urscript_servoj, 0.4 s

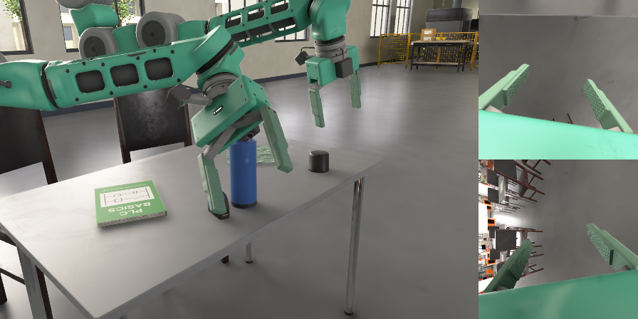R joints -26 -16 85 29 94 108 95, 554 -179 1022, 44 -66 -61, -79 5 -62, 104. L joints 0 19 69 16 126 117 97, 624 293 1028, 14 25 -96, 64 72 28, 104. Torso joints 349. Base. Camera 692 -605 1202, -31 90 -31, 95 32 -2
servoj([-0.4492, -0.2862, 1.4904, 0.5133, 1.6404, 1.8853, 1.6624]) # right
rq_move(0) # right
servoj([-0.0049, 0.3256, 1.2020, 0.2787, 2.2068, 2.0407, 1.7005]) # left
rq_move(0) # left
set_torso([0.349])
set_base([0.000, 0.000, 0.0000])

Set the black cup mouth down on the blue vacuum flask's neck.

servoj([-0.6716, -0.3808, 1.4221, 0.5812, 1.5568, 1.5907, 1.6417]) # right
servoj([0.1157, 0.2365, 1.1637, 0.3195, 2.2880, 1.7715, 1.4611]) # left
set_torso([0.352])
set_base([0.000, 0.000, 0.0003])
